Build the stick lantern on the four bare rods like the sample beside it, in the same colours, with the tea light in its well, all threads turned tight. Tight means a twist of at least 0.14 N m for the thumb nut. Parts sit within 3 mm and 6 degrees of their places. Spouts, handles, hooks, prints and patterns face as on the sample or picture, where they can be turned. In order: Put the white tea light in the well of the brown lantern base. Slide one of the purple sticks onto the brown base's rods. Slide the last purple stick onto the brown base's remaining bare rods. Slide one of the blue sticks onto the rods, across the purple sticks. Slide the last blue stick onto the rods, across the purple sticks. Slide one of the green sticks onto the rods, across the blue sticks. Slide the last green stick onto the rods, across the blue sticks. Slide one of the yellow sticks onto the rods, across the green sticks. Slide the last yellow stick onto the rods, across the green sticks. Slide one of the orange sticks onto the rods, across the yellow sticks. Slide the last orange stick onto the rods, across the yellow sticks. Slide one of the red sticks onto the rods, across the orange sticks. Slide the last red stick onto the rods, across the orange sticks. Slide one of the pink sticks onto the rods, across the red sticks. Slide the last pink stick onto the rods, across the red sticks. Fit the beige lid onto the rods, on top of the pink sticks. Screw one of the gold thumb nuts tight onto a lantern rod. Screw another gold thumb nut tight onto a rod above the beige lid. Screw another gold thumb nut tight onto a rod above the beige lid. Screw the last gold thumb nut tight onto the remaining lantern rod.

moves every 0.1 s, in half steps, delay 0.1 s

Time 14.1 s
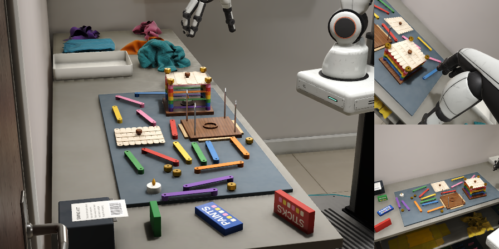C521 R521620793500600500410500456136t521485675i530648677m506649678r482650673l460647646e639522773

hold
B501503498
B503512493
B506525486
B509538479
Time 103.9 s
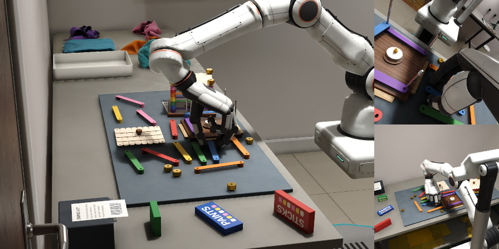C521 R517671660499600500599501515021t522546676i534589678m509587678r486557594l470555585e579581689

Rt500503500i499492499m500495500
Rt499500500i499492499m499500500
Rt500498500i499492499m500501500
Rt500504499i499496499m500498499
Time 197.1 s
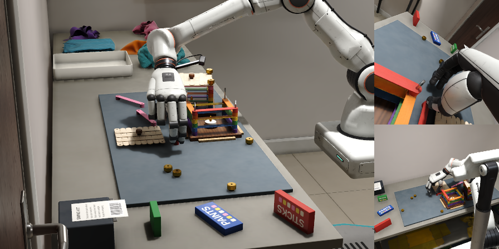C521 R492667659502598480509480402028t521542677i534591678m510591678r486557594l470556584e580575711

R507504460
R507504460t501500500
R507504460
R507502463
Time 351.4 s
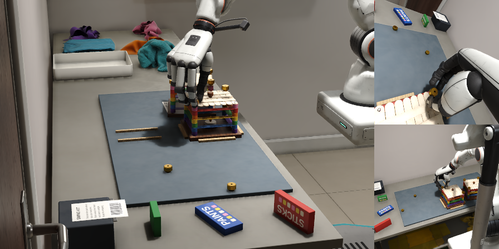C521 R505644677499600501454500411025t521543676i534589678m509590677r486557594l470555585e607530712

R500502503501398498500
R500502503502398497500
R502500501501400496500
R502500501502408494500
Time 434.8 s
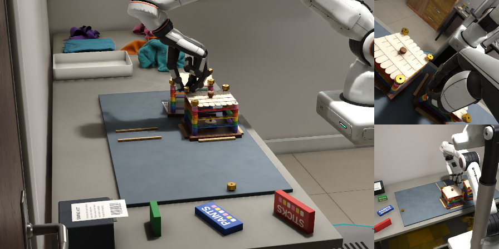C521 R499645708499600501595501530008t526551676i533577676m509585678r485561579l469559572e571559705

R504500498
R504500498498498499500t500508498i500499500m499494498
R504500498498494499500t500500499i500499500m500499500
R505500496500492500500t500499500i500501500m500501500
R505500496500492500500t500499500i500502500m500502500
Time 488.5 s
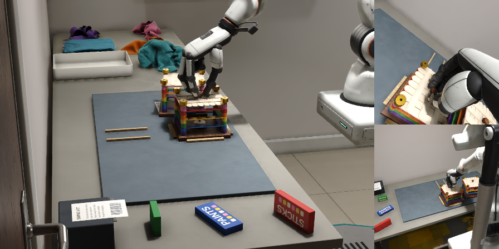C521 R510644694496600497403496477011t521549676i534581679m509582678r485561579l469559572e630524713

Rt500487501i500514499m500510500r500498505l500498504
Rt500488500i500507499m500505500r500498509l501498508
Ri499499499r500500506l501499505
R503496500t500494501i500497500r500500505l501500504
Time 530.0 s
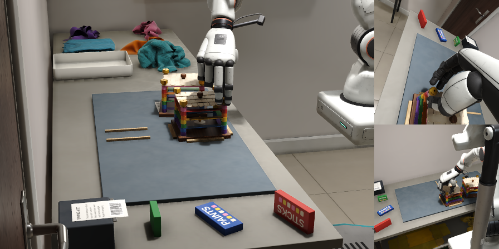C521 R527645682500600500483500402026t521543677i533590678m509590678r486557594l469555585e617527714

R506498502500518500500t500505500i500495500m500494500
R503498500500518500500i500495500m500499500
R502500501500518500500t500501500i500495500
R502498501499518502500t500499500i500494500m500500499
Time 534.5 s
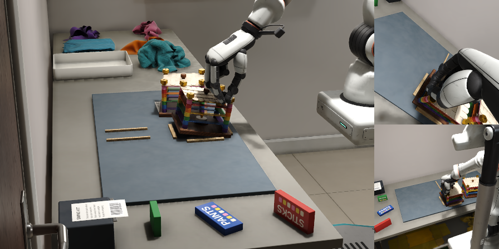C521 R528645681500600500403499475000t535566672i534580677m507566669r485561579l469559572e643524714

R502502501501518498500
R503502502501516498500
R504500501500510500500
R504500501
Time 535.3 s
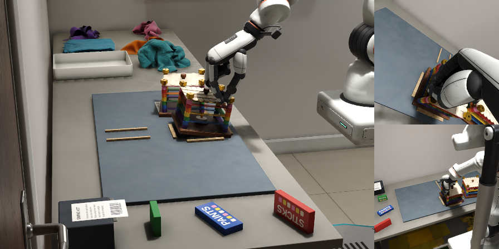C521 R527644681499600500401499489000t532566672i532580678m508566671r485561579l469559572e644524714

R502502501
R500502500t494527487m499496498
R497502500
R497500500
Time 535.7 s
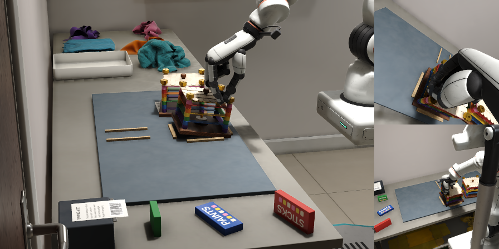C521 R527644681499600500401499489000t532566673i534580678m508565670r485561579l469559572e643524714

R497500500t494524488i496479492m500498500r500501498l500501499
R497500500t493517491i496483494m501501501r500501497l499501498
R496500499t491510495i497487496m501504503r500501497l499501497
Rt491502497i498491497m501506503r500501497l500501498
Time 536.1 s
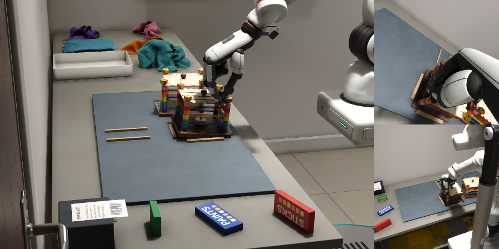C521 R525644680499600500401499489000t532566673i534580679m508566672r486562577l468560570e642523714

R502502501t492507497i498489497m500503502r500502499
Rt495521490i496481493m499495497r500500502l501499502
R502498501500500500500t497528487i495478491m499490495l501499503
Rr500499502
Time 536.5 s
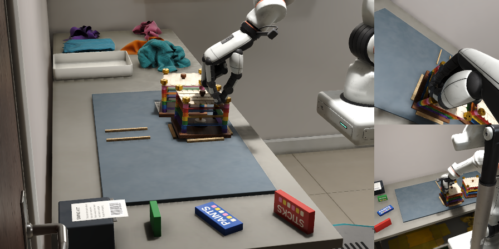C521 R525644680499600500401499489000t528567672i533580679m508568673r486562577l468560570e641523713

Rm500493496
Rt499521490i497479492m500497498r500500501l501499501
Rt498517492i497481492m500499499r500500501
R503502502t497512495i498484494m500501501l502499501
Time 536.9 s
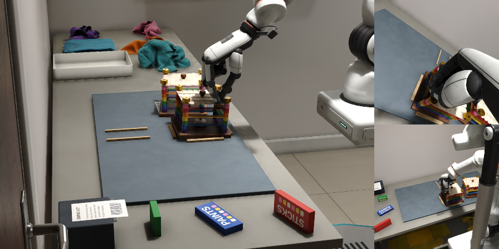C521 R525644680499600499401499489000t527568672i534580679m508566672r486562579l468559572e641523713

Rt496505498i498488496m500503502r499501497l500501498
Rt495497500i499492498m501506503l500501497
Rt494490502i499496499m501509504
Rt495493502i498495498m501507503r500499503l501499503
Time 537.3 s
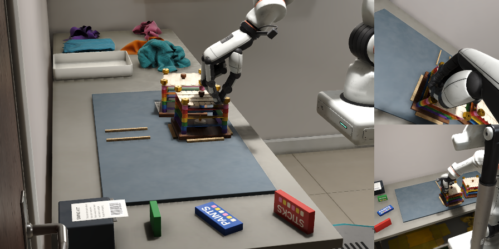C521 R525644680499600499401499489000t526567672i535580679m508569674r485562577l468560570e641523713

Rt495495502i498494498r500497507l502498506
Rt496498501i499494498m500500501r500497508l502497507
Rt496499501m500499500r500498506l502498505
R502504504t497500501i499493498l501499503
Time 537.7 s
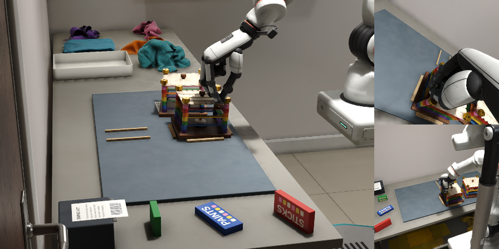C521 R524643679499600499401499489000t525565673i534579679m509574677r486559584l469557576e641523713

R500504503t497501500i498493497m500499499r500499502l501500502
R499504502t497502500i498492497m500498499
R499504502t497502499
R500504503t497499501i498493498m500499500r500501496l501501497
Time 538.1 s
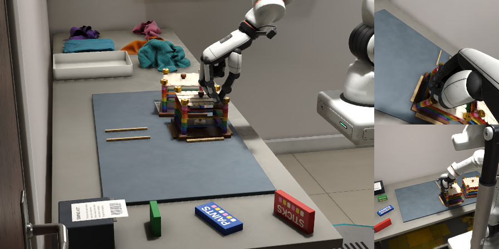C521 R524644679499600499401499489000t525566673i535579679m509574676r486558587l470557579e640523713

R500504503t496492502i499496499m500502501
R500502503i499496499l500501497
R500502503t497506497i498490496m499496497r500500501l500500501
R499504504m499495497
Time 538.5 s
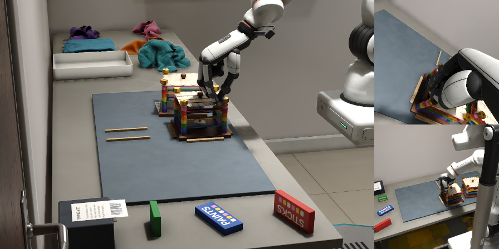C521 R523644679499600499401499489000t525564673i534578679m509575677r486559583l469558576e640524713

R498502503t498509496i498491496m499494497
R497500500t497500500i499495499m500499500r500501496l501501497
R497496500t496489503i500499501m501502503r500498509l501498508
R497488500t497491503m501501502
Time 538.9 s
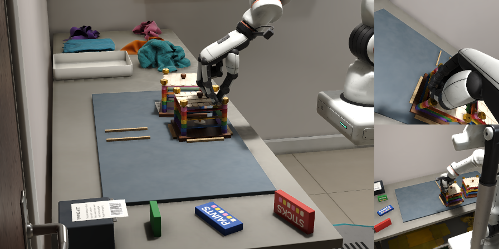C521 R522644679499600500401499490000t524564673i535577679m508573676r486559583l469558576e638524713

R499480502
R502476501i500498499m500499500
R502476501
R500484500t499500500
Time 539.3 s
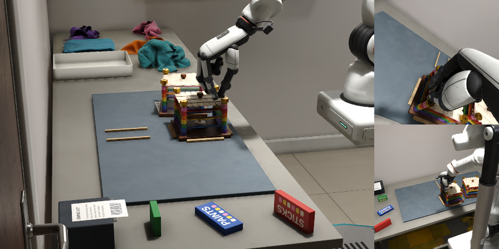C521 R522640679499600500401499490000t521556676i535575679m509574678r486557594l470555585e640524713

Ri499499500
Rt500501501
R502498501
R503496500t501496501i500506500m500507500
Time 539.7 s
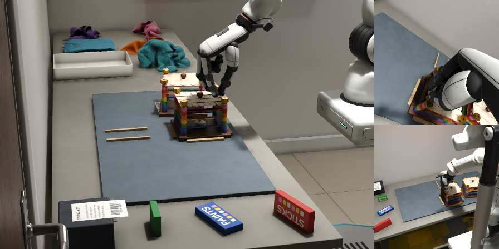C521 R522639679499600500401499490000t521556676i534574678m509573678r486557594l470555585e641523713

R504490495500506500500t501491500i501515501m500512500
R504486491500512500500t500486500i500514500m500517500
R505488489500512500500t500483500i500518500m500517500
R507496488500512500500t500482500i500516499m500517500
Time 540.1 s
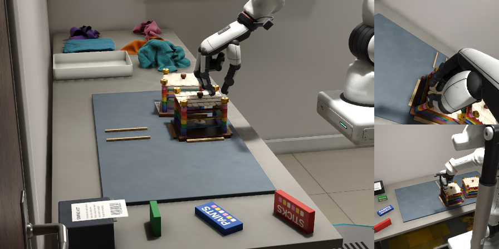C521 R522637678499600499400499495020t521546677i534587679m509588678r486557594l470555585e642523714

R513500479500518500500
R519500467500526500500
R525498456500536500500t500498500
R528498444501544498500
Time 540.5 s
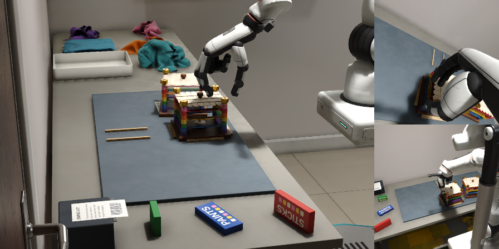C521 R525636672499600499401499511049t521531677i534602678m509602678r486557594l470555585e642523714

R535498432500554497500
R539500422498560499500
R542500419500564497500
R544502416501568496500
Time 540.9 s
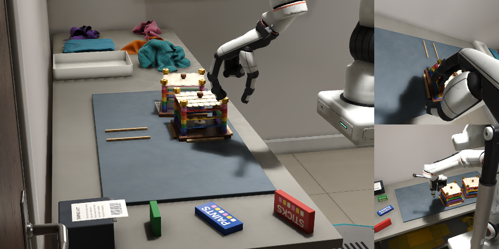C521 R533636657498600499414499551050t521531677i534602678m509602678r486557594l470555585e635524708

R548502414501570496500
R548502414501568496500
R544502419498564496500
R541502426498558496500
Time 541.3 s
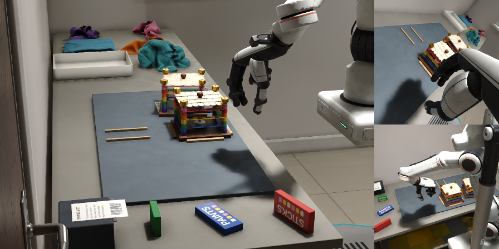C521 R542636638498600500450498587050t521531677i534602678m509602678r486557594l470555585e623529690

R532502446499544494500
R521502468499528494500
R511500485496514495500
hold
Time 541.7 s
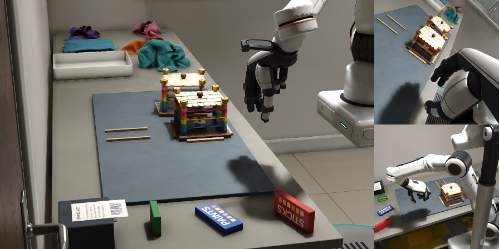C521 R547636628498600501478499597050t521531677i534602678m509602678r486557594l470555585e616536677

hold
R500500503
hold
hold
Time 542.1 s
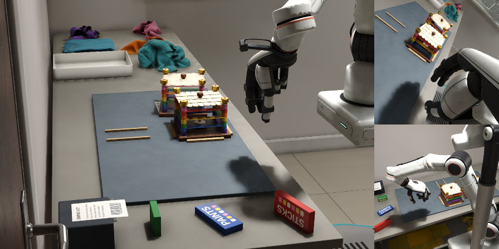C521 R548636627500600500478500598050t521531677i534602678m509602678r486557594l470555585e615536676

hold
hold
hold
hold
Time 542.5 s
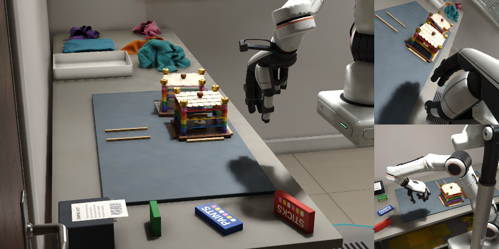C521 R548636627500600500478500598050t521531677i534602678m509602678r486557594l470555585e615536676

hold
hold
hold
hold
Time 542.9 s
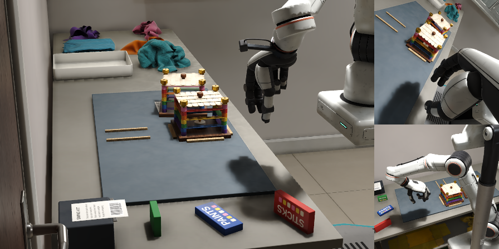C521 R548636627500600500478500598050t521531677i534602678m509602678r486557594l470555585e615536676

done
